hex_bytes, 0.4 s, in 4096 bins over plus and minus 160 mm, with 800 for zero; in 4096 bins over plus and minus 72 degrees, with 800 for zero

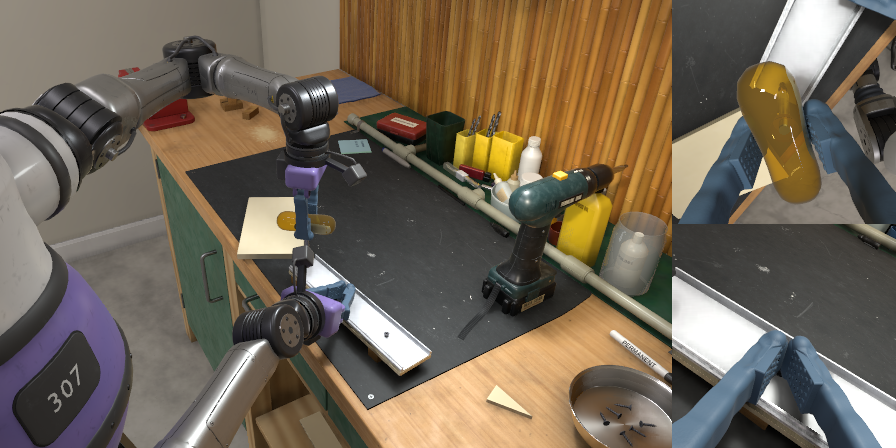R 10 608 721, 47 35 81, 87 -1 -50, 0. L -48 535 808, -3 100 0, -21 -1 -98, 27. Camera 1513, 0 55 83, 100 0 0

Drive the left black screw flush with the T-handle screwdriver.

800800800800800800FFF7F980C80882A7F9D67FFF
